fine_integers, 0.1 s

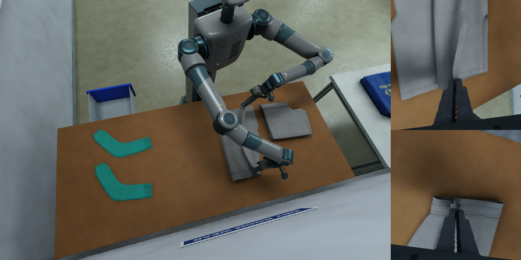R 759 -171 877, -8 -26 -96, -29 -92 28, 5. L 375 20 919, -15 -47 -87, -26 -83 49, 3. Base. Camera 748 -632 2034, -31 23 -92, 52 86 4
75949,-17064,87683,28302,-4337,-608,501,37485,1997,91897,26025,-4018,-1088,317,0,0,0

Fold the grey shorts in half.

76190,-16548,86458,27976,-4298,-630,0,38316,4824,88818,25633,-3895,-1141,129,1,4,6
